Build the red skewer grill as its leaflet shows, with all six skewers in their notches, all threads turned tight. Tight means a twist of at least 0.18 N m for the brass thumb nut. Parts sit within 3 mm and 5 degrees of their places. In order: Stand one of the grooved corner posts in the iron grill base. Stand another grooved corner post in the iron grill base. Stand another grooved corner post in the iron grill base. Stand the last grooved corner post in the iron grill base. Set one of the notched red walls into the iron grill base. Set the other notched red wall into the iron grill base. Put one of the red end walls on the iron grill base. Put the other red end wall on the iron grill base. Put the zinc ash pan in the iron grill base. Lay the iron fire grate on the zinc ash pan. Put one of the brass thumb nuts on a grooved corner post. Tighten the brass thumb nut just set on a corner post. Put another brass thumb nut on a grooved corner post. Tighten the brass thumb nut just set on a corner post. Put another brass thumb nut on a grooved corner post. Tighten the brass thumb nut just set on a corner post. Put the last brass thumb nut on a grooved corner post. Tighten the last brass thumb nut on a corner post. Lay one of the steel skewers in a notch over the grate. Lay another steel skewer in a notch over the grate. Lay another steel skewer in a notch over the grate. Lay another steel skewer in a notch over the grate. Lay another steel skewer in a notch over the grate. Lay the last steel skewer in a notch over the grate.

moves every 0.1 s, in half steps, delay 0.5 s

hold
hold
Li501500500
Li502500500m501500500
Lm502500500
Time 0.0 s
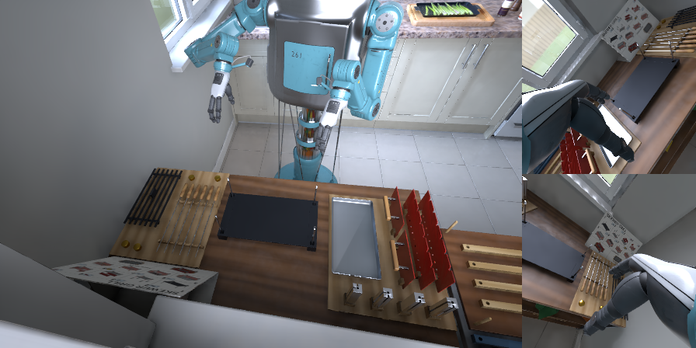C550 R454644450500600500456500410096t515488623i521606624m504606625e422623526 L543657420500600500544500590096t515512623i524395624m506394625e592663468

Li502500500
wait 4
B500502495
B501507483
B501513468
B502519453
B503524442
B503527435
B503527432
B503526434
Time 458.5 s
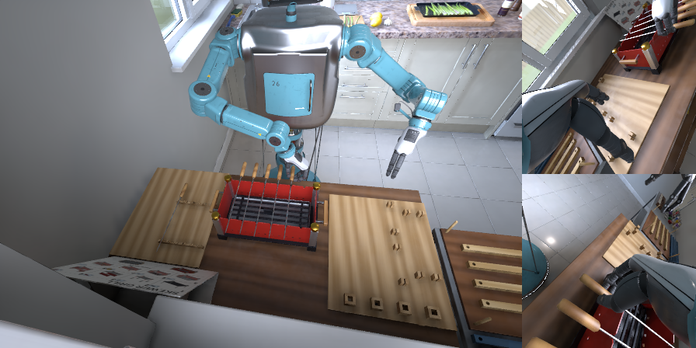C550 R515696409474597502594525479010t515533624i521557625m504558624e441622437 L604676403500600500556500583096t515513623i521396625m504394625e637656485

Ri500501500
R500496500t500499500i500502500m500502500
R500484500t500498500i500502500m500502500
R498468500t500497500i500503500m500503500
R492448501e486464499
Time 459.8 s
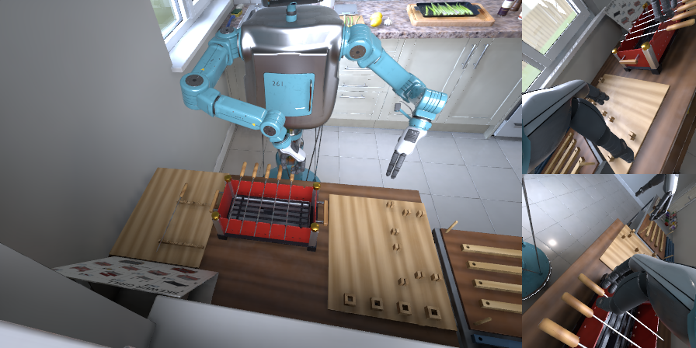C550 R509683410475597504595525480020t515528625i521563625m504564625e434614438 L604676403500600500556500583096t515513623i521396625m504394625e637655485

R391500503
R391500505e444494556
R389500504e448492559
R389500502e456496556
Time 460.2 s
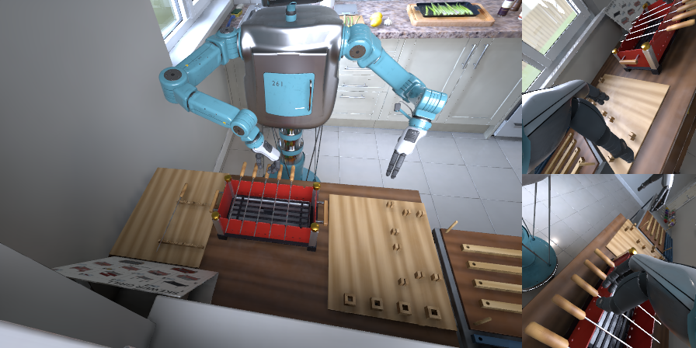C550 R486683411475597504595525480021t515528625i521564625m504564625e415613448 L604676403500600500556500583096t515513623i521396625m504394625e637655485

R389500502e462500554
R391500505e466498553
R391500505500502500500e473502545
R389500502e477500542
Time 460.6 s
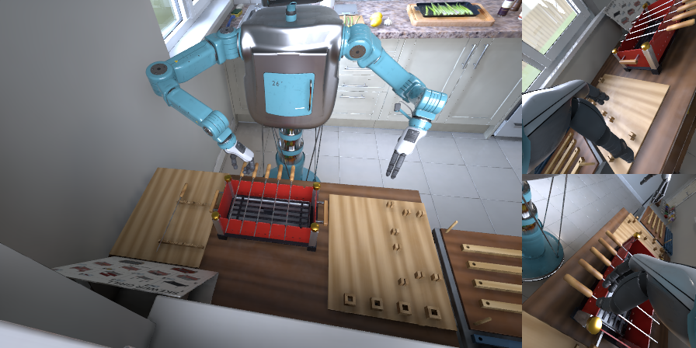C550 R463683412475597505594526479022t515528625i521564625m504565625e402613460 L604676403500600500556500583096t515513623i521396625m504394625e637655485

R389502502e482500536
R389504504e487502527
R393512505502500502500e492504519
R401532504
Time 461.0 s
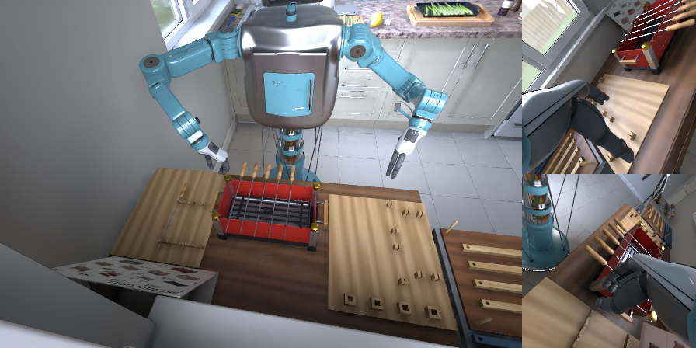C550 R439683413475597505594526479022t515528625i521564625m504565625e393613472 L604676403500600500556500583096t515513623i521396625m504394625e637655485

R411556503502502502500
R438580501
R462596500
R484596498
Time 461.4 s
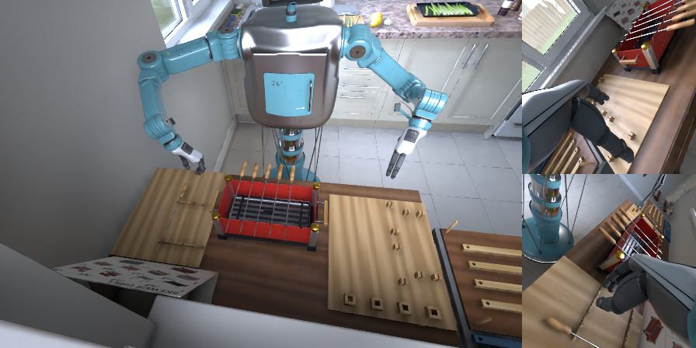C550 R418683414475597505594525478022t515528625i521564625m504565625e389613480 L604676403500600500556500583096t515513623i521396625m504394625e637656485

R496586500
R502566500e516528482
R500544500e512516485
R500520500
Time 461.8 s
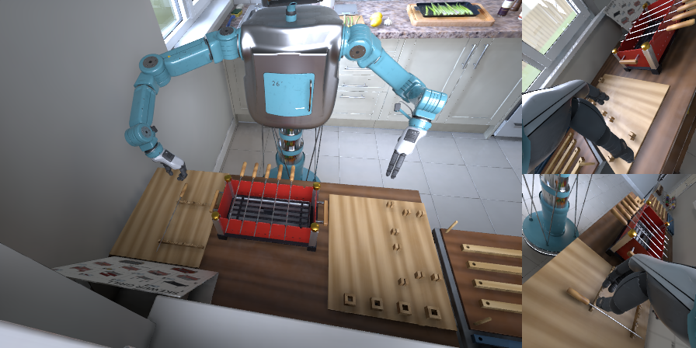C550 R397694415475597506594526478022t515528625i521564625m504565625e390618480 L604676403500600500556500583096t515513623i521396625m504394625e637655485

hold
R500500500
hold
hold
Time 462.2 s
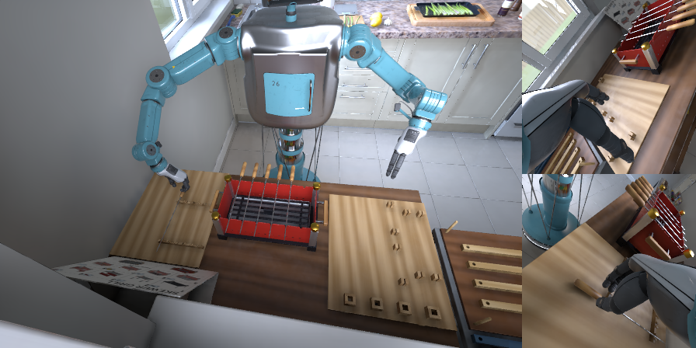C550 R395712415475597506594526478022t515528625i521564625m504565625e394626475 L604676403500600500556500583096t515513623i521396625m504394625e637656485

hold
hold
hold
hold
hold
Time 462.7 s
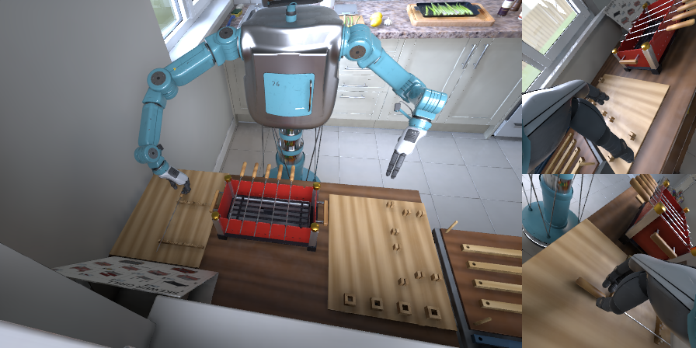C550 R395715415474596506594526478022t515528625i521564625m504565625e394627474 L604676403500600500556500583096t515513623i521396625m504394625e637656485

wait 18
R504510498
R508520499500502498500
R506528499
R502532500
R498530500
R496524502t500504499i500498500m500498500
R496514502t500507499i500496500m500496500
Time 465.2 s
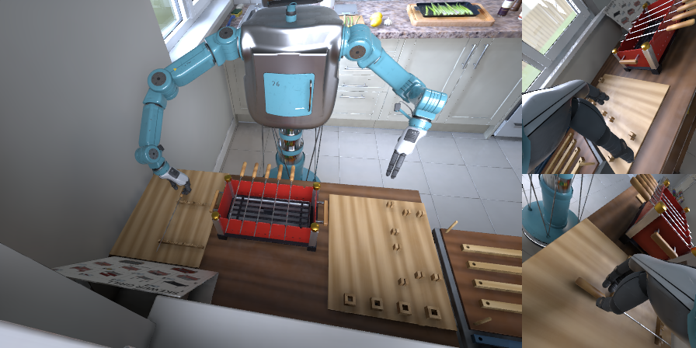C550 R396716415475597506594526478022t515528625i521564625m504565625e395628474 L604676403500600500556500583096t515513623i521396625m504394625e637656485

Rt500506500i500496500
R498500500t500499500i500495500m500496500
Ri500495500m500496500
Rt500501500i500499500m500501500
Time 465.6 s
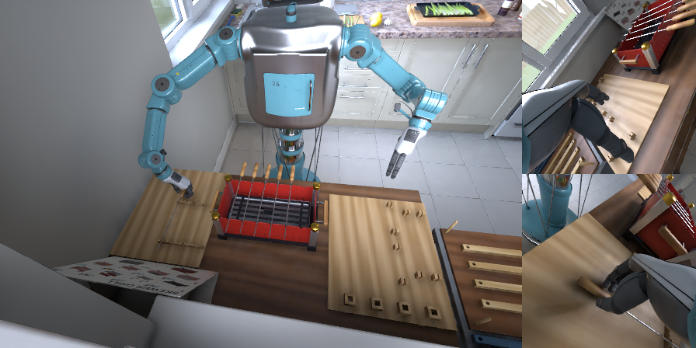C550 R396722415475597506594526477022t515528625i521564625m504565625e397632472 L604676403500600500556500583096t515513623i521396625m504394625e637656485

Rt501512497i500497498m500499499
Rt502521494i500492497m500496498
Rt503525491i499487495m500493497
Rt502522492i499486495
